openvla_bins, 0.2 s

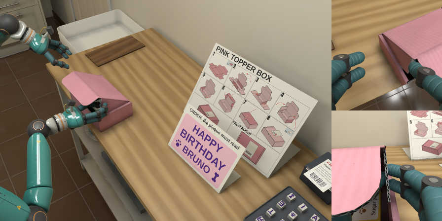R -228 -14 1173, 81 -34 48, 58 56 -59, 0, tips 0 -7 144, 12 6 145, -12 7 146. L -392 -199 1265, 67 43 60, 16 70 -69, 57, tips 0 38 145, 12 -37 147, -12 -37 147. Base. Camera 912, 0 -72 -69

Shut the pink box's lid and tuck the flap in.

128 128 128 128 128 128 0 128 128 128 128 128 128 128 128 128 145 136 99 129 156 166 117 128 128 128 128 128 128 128 128 128 128 128 128
